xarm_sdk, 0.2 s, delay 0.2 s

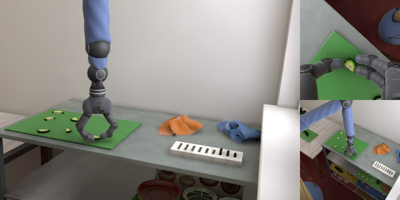R 43 -784 22, 0 1 -100, 24 97 1, 25, tips 0 -25 158, 15 21 159, -15 24 160. Base. Camera -1106 -301 515, 82 -51 -26, -52 -85 5
arm.set_servo_cartesian([43.3, -783.8, 21.7, 179.6, 0.2, 166.2])
arm.set_gripper_position(141)
arm.move_thumb(0.0, -25.2, 158.3)
arm.move_index(15.2, 21.3, 159.3)
arm.move_middle(-15.2, 23.7, 160.4)
base.move(0.0, 0.0, 0.0)

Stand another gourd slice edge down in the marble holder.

arm.set_servo_cartesian([43.6, -812.4, 39.4, 180.0, -0.4, 168.1])
arm.set_gripper_position(127)
arm.move_thumb(0.0, -24.0, 157.8)
arm.move_index(15.2, 21.6, 159.4)
arm.move_middle(-15.2, 20.9, 159.6)
